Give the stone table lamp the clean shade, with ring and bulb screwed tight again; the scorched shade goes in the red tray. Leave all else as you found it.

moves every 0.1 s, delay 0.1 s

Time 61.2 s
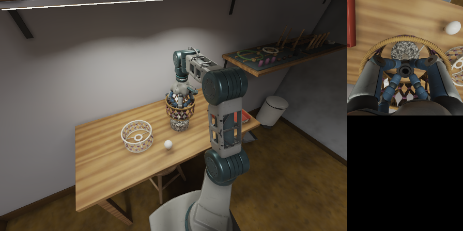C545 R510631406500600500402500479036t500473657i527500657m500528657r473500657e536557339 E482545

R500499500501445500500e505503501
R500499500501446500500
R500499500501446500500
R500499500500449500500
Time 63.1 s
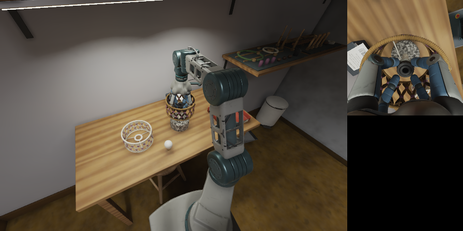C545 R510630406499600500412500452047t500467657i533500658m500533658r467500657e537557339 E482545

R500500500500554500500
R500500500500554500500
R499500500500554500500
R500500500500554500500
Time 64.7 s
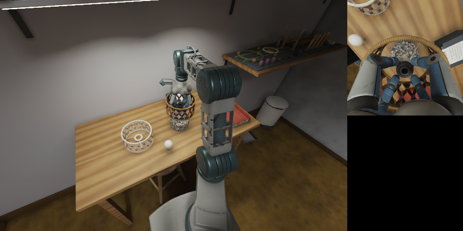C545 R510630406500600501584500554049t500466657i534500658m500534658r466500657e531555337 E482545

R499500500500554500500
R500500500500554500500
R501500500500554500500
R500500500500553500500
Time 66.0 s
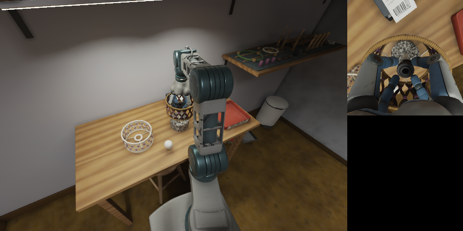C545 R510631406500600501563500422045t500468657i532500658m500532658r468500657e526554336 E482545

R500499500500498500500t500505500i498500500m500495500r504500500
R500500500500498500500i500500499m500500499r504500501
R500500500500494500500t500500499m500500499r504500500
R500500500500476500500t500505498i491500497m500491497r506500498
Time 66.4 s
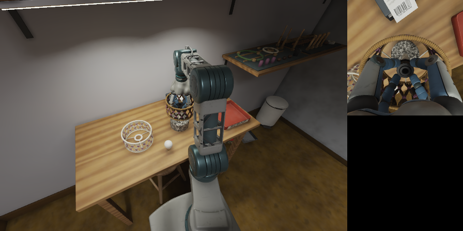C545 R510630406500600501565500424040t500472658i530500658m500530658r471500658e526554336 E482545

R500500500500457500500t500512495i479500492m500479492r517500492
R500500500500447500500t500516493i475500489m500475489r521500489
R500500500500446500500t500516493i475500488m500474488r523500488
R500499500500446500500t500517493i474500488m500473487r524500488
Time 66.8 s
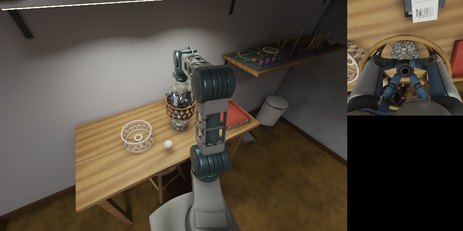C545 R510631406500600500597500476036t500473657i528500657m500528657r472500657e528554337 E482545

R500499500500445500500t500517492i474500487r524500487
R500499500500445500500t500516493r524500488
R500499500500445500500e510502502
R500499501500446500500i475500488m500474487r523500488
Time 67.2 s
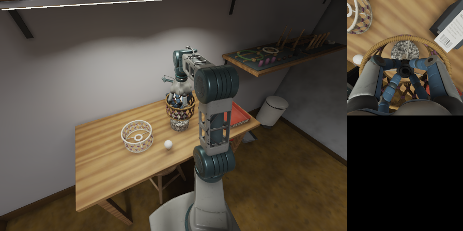C545 R510630406500600501585500553036t500473657i527500657m500528657r472500657e531555337 E482545

R500499501500446500500
R500499501500446500500
R500499501500445500500
R500499501500445500500
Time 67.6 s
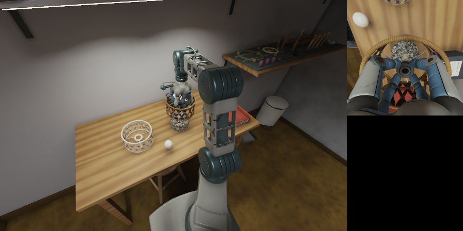C545 R510630406500600501522499598036t500473657i527500657m500528657r472500657e533555338 E482545

R500499501500445500500
R500499501500446500500
R499499501500446500500
R499499501501445500500
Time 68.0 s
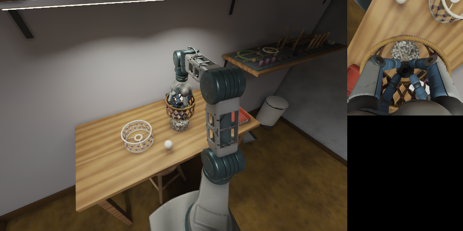C545 R510630406499600500437500578036t500473657i527500657m500528657r472500657e535556339 E482545

R499499501501445500500
R499499501501446499500
R499499501500446499500
R499499501500445500500
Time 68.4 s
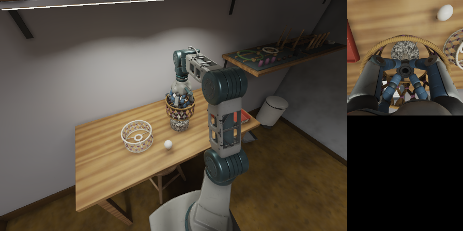C545 R510630406500600500402500519036t500473657i527500657m500528657r472500657e536557339 E482545

R499499501501445500500
R499499500501445500500
R499499500501445500500e505504501
R499499500500445500500
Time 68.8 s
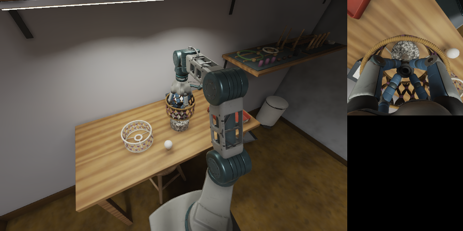C545 R510630406500600500424500435036t500473657i527500657m500528657r473500657e538558339 E482545

R499499500501449500500
R499499500501468500500
R499499500501488500500
R499499500500498500500t500515493i476501488r523501488
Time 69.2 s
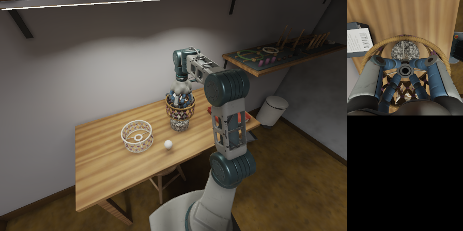C545 R510630406500600501463500407036t500473657i527500657m500528657r473500657e538558340 E482545

hold
hold
R499499500500502500500t500508497i487500495m500487495r512500495
R499499500500504500500t500501500i499500500m500501500r499500500
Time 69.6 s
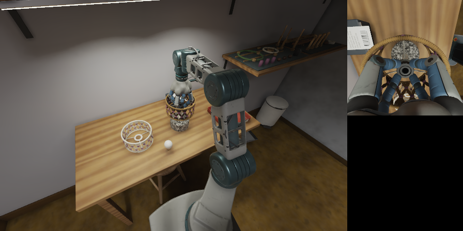C545 R510630406500600500464500407036t500473657i527500657m500528657r473500657e538559340 E482545

R499499500501506500500t500498500i502500500m500502500r498500500
R500500500501511500500t500496500i504500500m500504500r496500500
R500500499500527501500t500496500m500504500r496500500
R500500500500543501500t500497500i503500500m500503500r497500500
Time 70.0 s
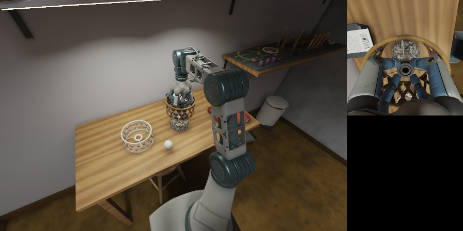C545 R510630406500600501451501413043t500470657i531500658m500531658r470500657e538558339 E482545

R501500500500550500500
R500500500499551500500t500498500r499500500
R500500500499552500500r499500500
R500500500500552500500
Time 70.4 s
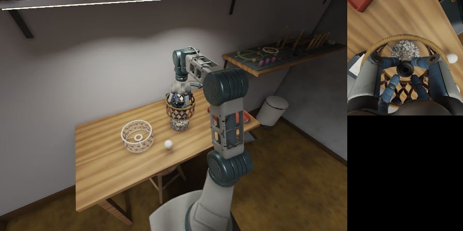C545 R510630406500600500406500467048t500467657i533500658m500534658r467500657e537557339 E482545

R500500500500552500500i501500500
R500500500500551501500r499500500e500499500
R500500500500551501500
R501500500500552500500
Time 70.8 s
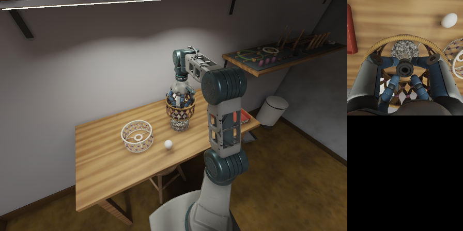C545 R510630406500600501409499540049t500466657i534500658m500534658r466500657e536556339 E482545

R499500500500552500500
R500500500500551500500
R501500500500551500500
R500500500500551501500
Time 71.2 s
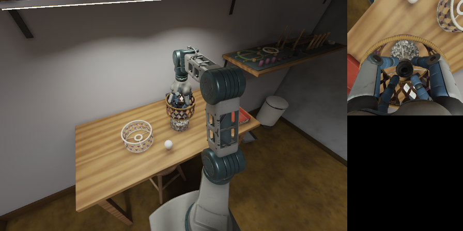C545 R510630406500600501470499595049t500466657i534500658m500534658r466500657e534555338 E482545

R499500500500551501500e499499500
R500499500500552500500
R501500500499552500500
R500500499500551501500
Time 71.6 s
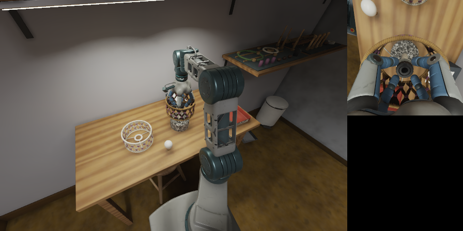C545 R510630406500600501544500590049t500466657i534500658m500534658r466500657e532555338 E482545

R500500499500551501500
R500499500500548500500
R499500501500531500500
R500500500500512500500
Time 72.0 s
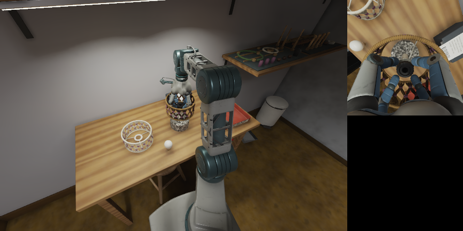C545 R510630406500600501587500549049t500466657i534500658m500534658r466500657e530554337 E482545

hold
hold
hold
R500500500500499500500t500505500i494500500m500494500r504500500
R500500500500498500500
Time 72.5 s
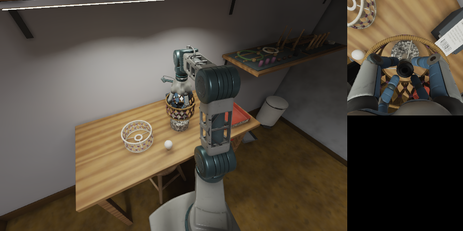C545 R510630406500600501589500545047t500467657i533500658m500533658r466500657e530554337 E482545

R500500500500498500500i494500500r504500500
R500500500500498500500t500505500i495500500m500495500r504500500
R500500500500498500500t500500501i499500499m500499499r504500500
R500500500500494500500t500499500i499500499r504500500
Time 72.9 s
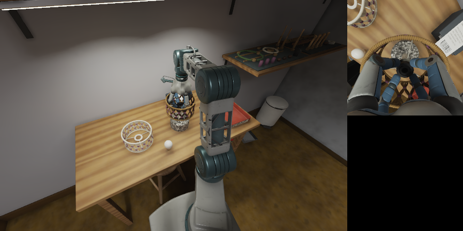C545 R510630406500600501588500548039t500471658i529500658m500529658r470500657e530554337 E482545

R500500500500477500500t500508497i486500495m500486495r511500496
R500500500500459500500t500516492i476500489m500476489r520500490
R500500500500450500500t500515494i477500490m500477490r520500490
R500500500500448500500t500514494i477500489m500477489r521500490e508503502
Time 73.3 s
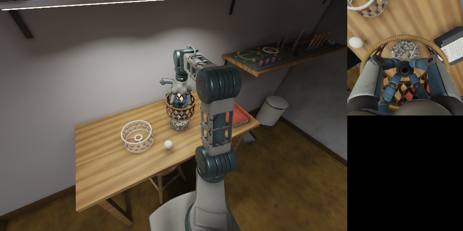C545 R510630406500600500562500579036t500473657i527500657m500527657r472500657e532555338 E482545

R500499500500448500500t500515493i475500488m500475488r522500489
R500499500500448500500i474500487m500474487r523500488
R500499500500448499500
R500499500500447499500
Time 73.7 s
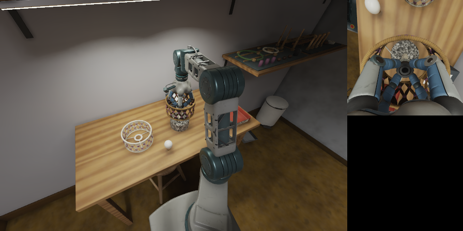C545 R510630406500600500491499600036t500473657i527500657m500527657r472500657e534555338 E482545

R500499500500447500500
R500499500500448500500
R500499500500448500500
R500499500500448499500
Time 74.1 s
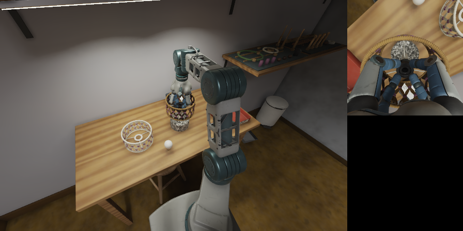C545 R510630406499600500418499557036t500473657i527500657m500527657r472500657e536556339 E482545

R500499501501448499500
R500499501501448500500
R500499500500447500500
R500499501500447500500
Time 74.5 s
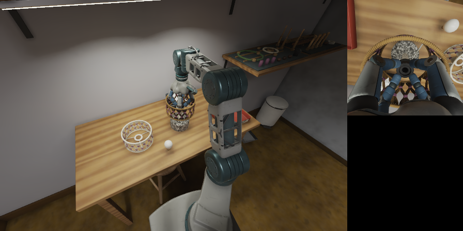C545 R510630406499600500401499484036t500473657i527500657m500527657r472500657e537557339 E482545

R499499500501448500500
R499499500501448500500t500516493i473500486m499473486r524500488
R499499500501448499500
R499499500501450499500e504504501
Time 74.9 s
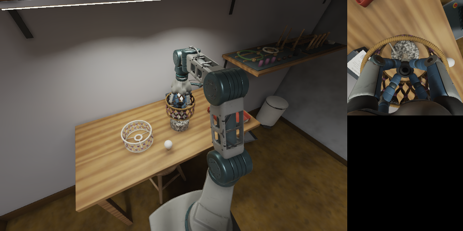C545 R510629406499600500432500427036t500473657i527500657m500527657r473500657e537558339 E482545

R500499500500465500500
R500498500500481500500
R500498500500492500500
R500498500500497500500t500513495i477500489m499476489r520500491
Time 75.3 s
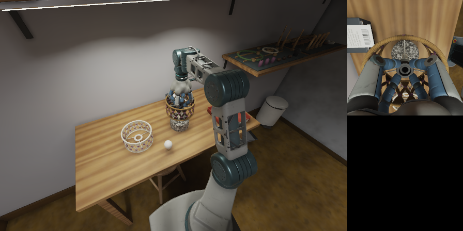C545 R510629406500600500470500405036t500473657i527500657m500527657r473500657e539559340 E482545

Rt500510496i480500491m499480491r516500493
R500500500500500500500m499480491
R500500500m499480491
Rm499480491
hold
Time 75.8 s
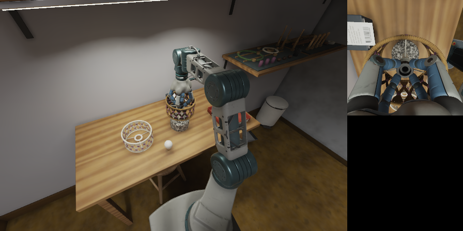C545 R510629406500600500472500404036t500472657i527500657m500527657r472500657e539559340 E482545

R500496500
R500489500
R502478499500505500500
R507466496500513500500
R519466490500522500500
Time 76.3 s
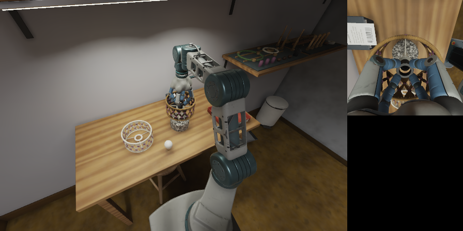C545 R511622406500600501467500406036t500472657i527500657m500527657r472500657e539558338 E482545

R537478481500529500500t500511495i479500490m499479490r518500492
R549492476500534500500t500513495i476500489m499476489r520500491
R553500473500536501500t500515494i474500487m499474487r523500490
R553505473499538500500t500516493i472500485m499472485r524500488
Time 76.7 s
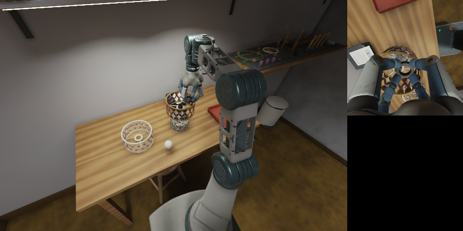C545 R527614398500600501430501429036t500473657i527500657m500527657r472500657e549553326 E482545

R553508474499539500500m499472485
R550516476499540500500m499472485
R544527478499541500500m499472486
R535539482500540500500m499472485
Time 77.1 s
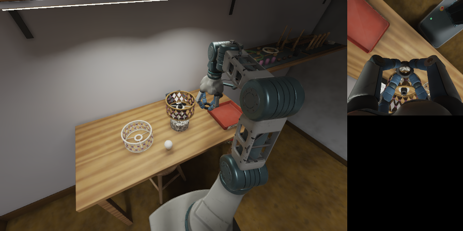C545 R549620387500600501402500479036t500473657i527500657m500527657r472500657e558551314 E482545

R524549488500539500500m499472485
R514555493500538500500m499472485
R507558497499537500500m499472485
R503557498500534500500m498472485
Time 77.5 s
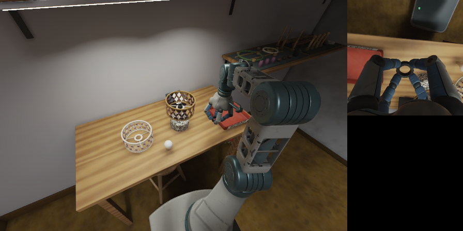C545 R558641383500600501407499535036t500473657i527500657m500527657r472500657e560551316 E482545

R501555499500530500500m498472485
R500548500501522500500m498472485
R499539501501512500500m498472485
R499527500500505500500m498472485
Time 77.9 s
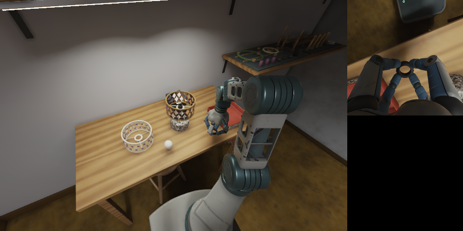C545 R558665382499600500428499569036t500473657i527500657m500527657r472500657e559554326 E482545

R500516500m498472485
R500509500m498472485
R500506500m498472485
R500504500m498472485
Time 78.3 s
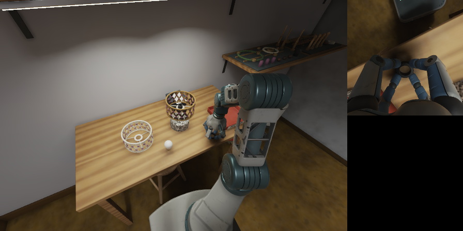C545 R558670382499600500429499570036t500473657i527500657m500527657r472500657e559555330 E482545

Rm498472485
Ri472500485m498472485
Rm498472485
Rm498472485
R500500500m498471485
Rm498471485
Rm498471485
Rm498471485
Rt500513495i475500488m498475488r521500491
Rt500506498i489500496m499489496r509500497
R500501501t500499500i501500500m500501500r499500500
Rt500497500i503500500m500503500r497500500
Rt500495500i504500500m500505500r495500500
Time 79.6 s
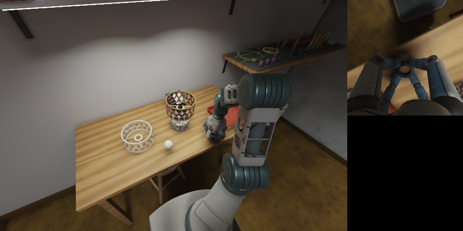C545 R558670383499600500428499570039t500471657i528500658m500528658r471500657e559555330 E482545

Rt500485500i516500500m500515500r485500500
Rt500474500i531500499m500531499r470500499
Rt500462499i547500497m500546497r454500497
Rt500454496i553500493m500552493r448500494
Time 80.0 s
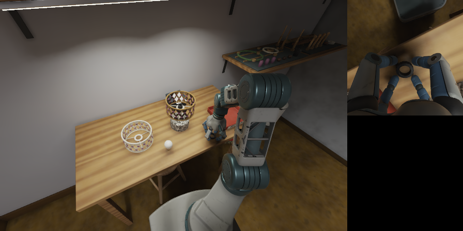C545 R558670383499600500428499570076t500452657i547500658m500547658r453500657e559555330 E482545

Rt500460494i527500498m500526498r473500498
Rt500487499i506500501m500506501r495500501
Rt500507502i492500503m500493503r508500503
Rt500514504i492500503m500493503
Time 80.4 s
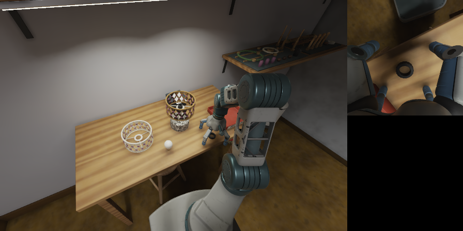C545 R558671382500600500428500570148t500413654i581500655m500580656r419500655e559555330 E482545

hold
R500498500
R500491500m500499500
R500482500
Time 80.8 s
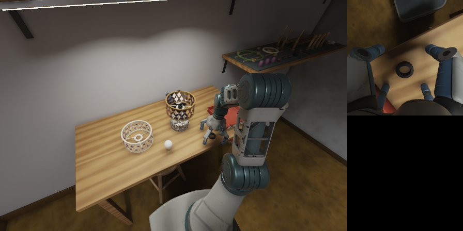C545 R558670382499600500428499570131t500425657i575500658m500575658r425500657e559555329 E482545

R500469499
R500457499500499500500
R499448500500498500500
R499443501500498500500
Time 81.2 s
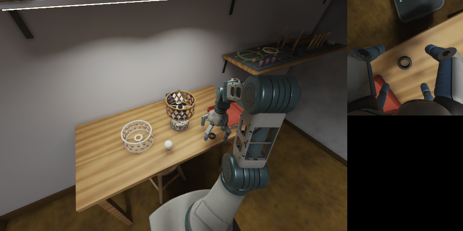C545 R558655382500600501428499569131t500425657i574500658m500575657r425500657e559552319 E482545

R498441501500497500500
R496441502499497500500
R491443504499497500500
R485445508499497500500
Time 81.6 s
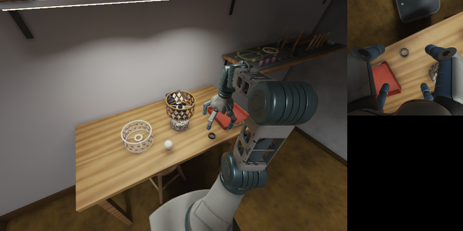C545 R556627383500600501425499566131t500425657i574500658m500575657r425500657e557550311 E482545

R474455513499497500500
R462468519499497500500
R453484524500497500500
R448495527500497500500
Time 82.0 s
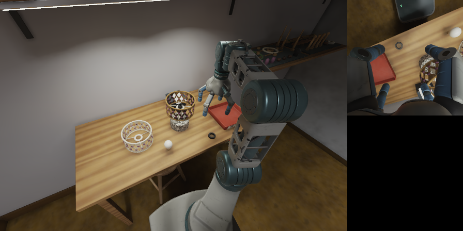C545 R545613389500600501423499563131t500425657i574500658m500575657r425500657e551551318 E482545

R446500527
R446502527500498500500
R452502524500498500500
R459501521501498500500
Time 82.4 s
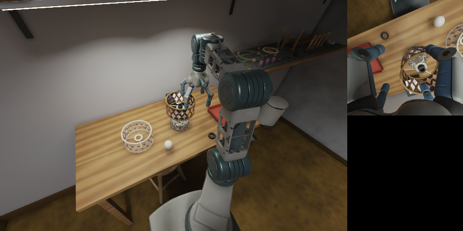C545 R520613401500600500420500561131t500425657i574500658m500575657r425500657e540553332 E482545

R469501516501498500500
R479500510e490506513
R489500505
R497500502
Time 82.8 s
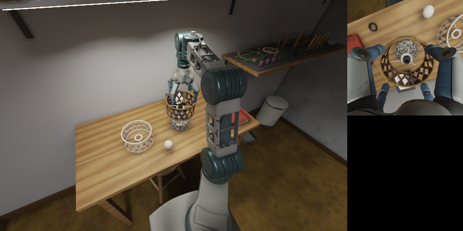C545 R511613406500600500419500559131t500425657i574500658m500575657r425500657e534556338 E482545

hold
hold
hold
Rt500499500i502500500m500501500r499500500
Rt500488499i512500499m500512499r489500499
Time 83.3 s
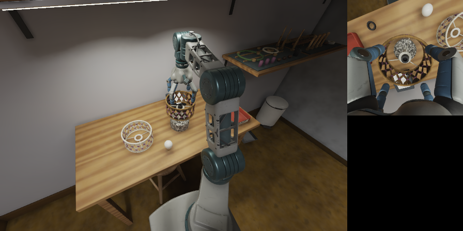C545 R510613406500600501419500559131t500425657i575500658m500575657r425500657e534556338 E482545

Rt500473494i529500493m500529493r472500493
Rt500461486i540500485m500539486r461500486
Rt500468486i537500483m500537483r463500483
Rt500478487i524500486
